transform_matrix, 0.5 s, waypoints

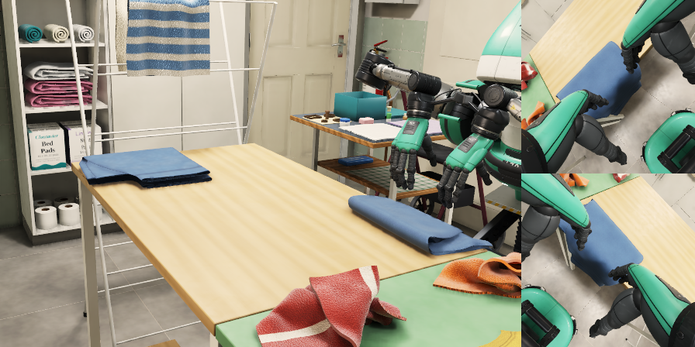R 408 -81 75, -35 4 -94, 92 23 -33, 96, tips 15 -11 123, 21 104 125, 4 105 125, -12 105 122, -28 103 103. L 407 58 74, -34 1 -94, -91 26 34, 96, tips 15 12 123, 21 -101 126, 4 -106 125, -13 -106 122, -27 -102 104. Base. Camera 1452 899 478, -49 -82 -29, -86 50 3
right matrix: -0.202 0.916 -0.347 0.408 0.973 0.228 0.037 -0.081 0.113 -0.330 -0.937 0.075; gripper: 0.096; thumb: 0.015 -0.011 0.123; index: 0.021 0.104 0.125; middle: 0.004 0.105 0.125; ring: -0.012 0.105 0.122; little: -0.028 0.103 0.103
left matrix: -0.246 -0.906 -0.344 0.407 -0.966 0.258 0.012 0.058 0.078 0.335 -0.939 0.074; gripper: 0.096; thumb: 0.015 0.012 0.123; index: 0.021 -0.101 0.126; middle: 0.004 -0.106 0.125; ring: -0.013 -0.106 0.122; little: -0.027 -0.102 0.104
base: 0.000 0.000 0.000

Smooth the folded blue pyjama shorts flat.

right matrix: -0.206 0.947 -0.246 0.459 0.972 0.227 0.058 -0.081 0.111 -0.227 -0.967 0.088; gripper: 0.089; thumb: 0.015 -0.002 0.125; index: 0.021 0.097 0.126; middle: 0.004 0.101 0.125; ring: -0.012 0.097 0.122; little: -0.028 0.099 0.106
left matrix: -0.189 -0.950 -0.248 0.462 -0.979 0.203 -0.032 0.067 0.081 0.237 -0.968 0.087; gripper: 0.071; thumb: 0.015 -0.006 0.126; index: 0.021 -0.094 0.126; middle: 0.004 -0.098 0.126; ring: -0.013 -0.098 0.122; little: -0.027 -0.098 0.106
